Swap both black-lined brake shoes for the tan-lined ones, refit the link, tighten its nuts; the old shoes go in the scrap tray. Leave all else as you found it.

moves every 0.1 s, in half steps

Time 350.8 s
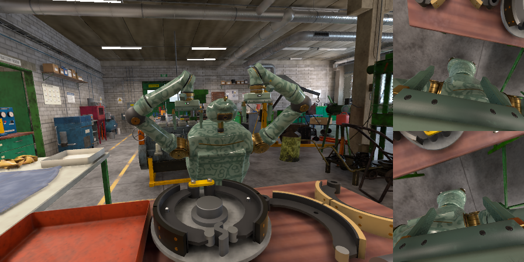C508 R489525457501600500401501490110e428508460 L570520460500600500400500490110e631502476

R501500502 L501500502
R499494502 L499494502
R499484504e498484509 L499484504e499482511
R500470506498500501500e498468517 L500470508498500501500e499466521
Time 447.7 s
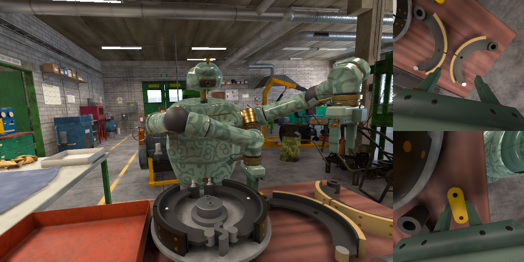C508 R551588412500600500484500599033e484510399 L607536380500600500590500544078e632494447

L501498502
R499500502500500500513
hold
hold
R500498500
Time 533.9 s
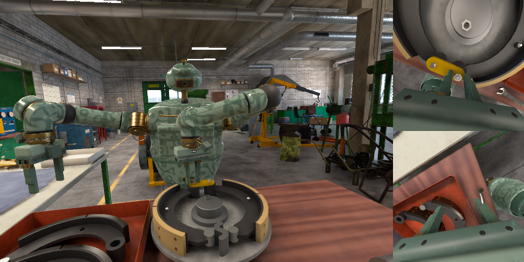C508 R388553374500600500509500600074e358501440 L493565398500600501411500454026e564494410

L501498502498388501500
L501498502498388501500
L501500502500386500500
L500500500500386500500
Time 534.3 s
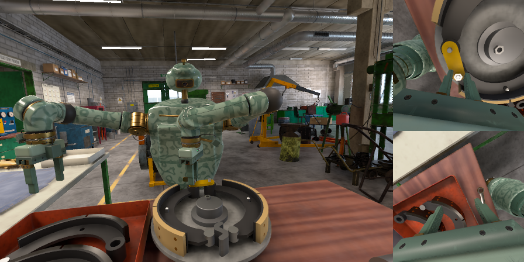C508 R388553374500600500509500600074e358501440 L493565399499600501475501403026e565497410

L500500500499386498500e503520495
L501498502499388498500
L501500502500388500500
L501500502498386501500
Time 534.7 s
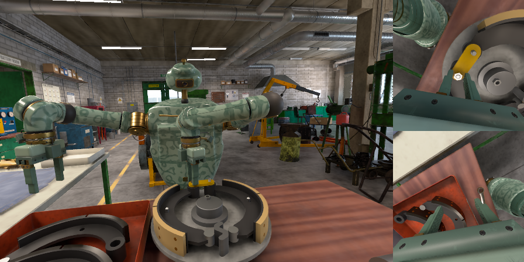C508 R388553374500600500509500600074e358501440 L493565398499600501555501416026e565501409

L501500502498386499500
L499498502499386498500
L498500501500388500500
L500500500498388501500
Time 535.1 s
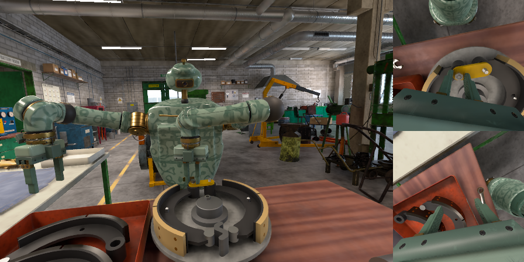C508 R388553374500600500509500600074e358501440 L493565398499600501599501485026e566505408

L502500501498386499500
L501498502499386498500
L501500502500386500500
L500500500498386501500
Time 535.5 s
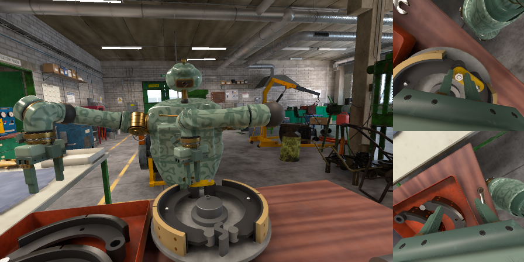C508 R388553374500600500509500600074e358501440 L493565398500600500577500564026e566509407

L501500502500388500500
L499498502500388500500
L501500502499390498500
L501500502499410498500
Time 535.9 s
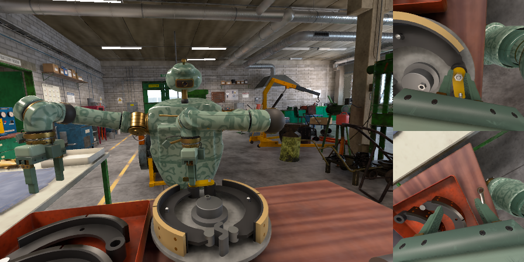C508 R388553374500600500509500600074e358501440 L493565398500600501507499600026e566515407

L500498500500436500474
L501500502500466500500
L500500500498488501500
hold
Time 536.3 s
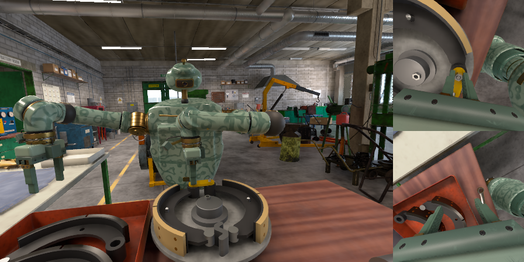C508 R388553374500600500509500600074e358501440 L493565399500600501485499599018e566517407

hold
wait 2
L500500500500546500500
L500500500500592500500
L500500500500612500500
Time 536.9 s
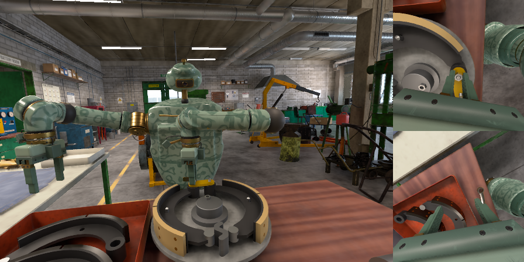C508 R388553374500600500509500600074e358501440 L493565399500600501527499596018e566515407

L500500500500614500500
L500500500501614502500
L500500500501614502500
L500498500500614500500
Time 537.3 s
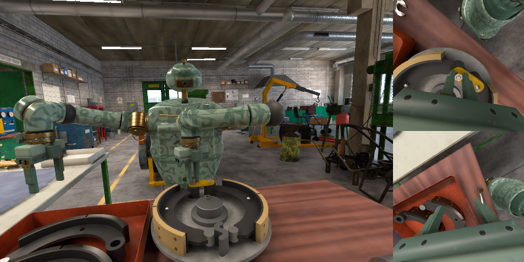C508 R388553374500600500509500600074e358501440 L493566399500600500590500544018e566509407

L499498498500614500500
L499498498501614502500
L499498498500614500500
L499498498500614500500e499484502
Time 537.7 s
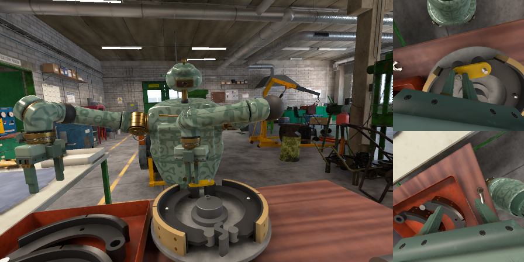C508 R388553374500600500509500600074e358501440 L493566399500600500592500462018e566504408

L499498498501612502500
L499498498501612502500
L499498498502614499500
L498498499502614499500
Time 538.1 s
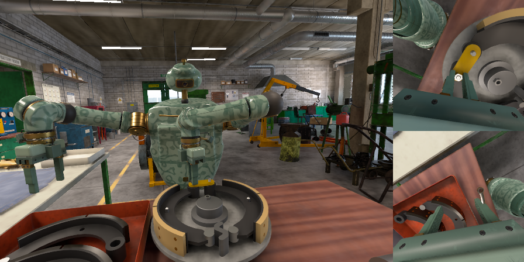C508 R388553374500600500509500600074e358501440 L494566399500600500534500406018e565500409

L498498499502614501500
L498498499501614502500
L498498499501614502500
L498498499502614499500
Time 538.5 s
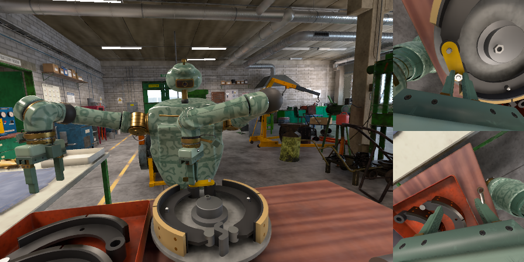C508 R388553374500600500509500600074e358501440 L494566399500600500453500412018e565497409

L498498499502614499500
L498498501502614499500
L498498501500614500500
L498498501500614500500
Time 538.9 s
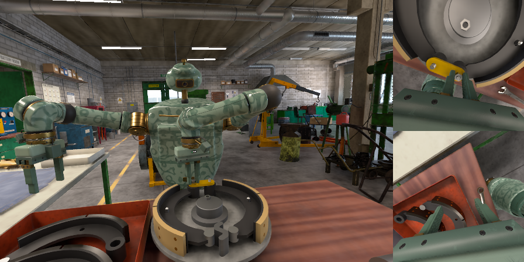C508 R388553374500600500509500600074e358501440 L493566399500600500403500477018e564494410

L500498500502608499500
L500498500502588499500
L500498500500564500510
L500498500500536500508
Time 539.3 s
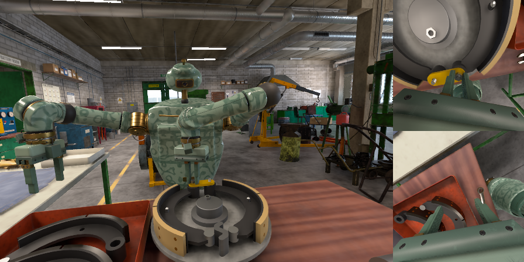C508 R388553374500600500509500600074e358501440 L493566399500600500406499534018e563493411

L500498500500506500500
L500498500500456500500
L500498500500412500500
L501500502500390500500
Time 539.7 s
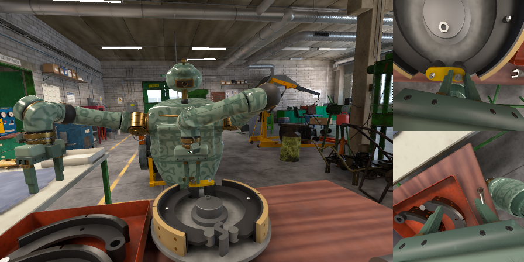C508 R388553374500600500509500600074e358501440 L493566398500600501400500494026e564493410

L501500502500386500500
L501500502500386500500
L501498502499388498500
L500498500498388499500
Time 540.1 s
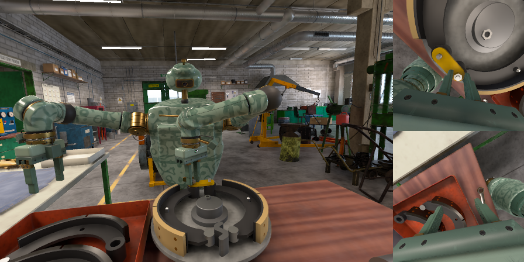C508 R388553374500600500509500600074e358501440 L493566398500600501437501422026e564496410

L499500502498386501500
L501500502498386501500
L501500502500386500500
L500500500500388500500
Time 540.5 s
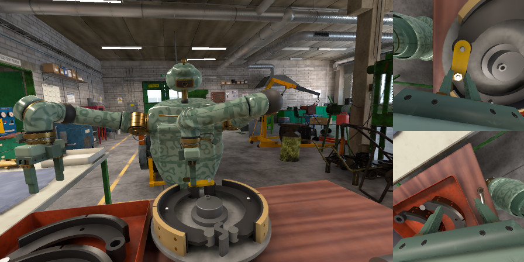C508 R388553374500600500509500600074e358501440 L493566399500600501517501401026e565498409

L500500500500388500500
L501500502499386498500
L501500502498386499500e503524495
L501500502498386501500
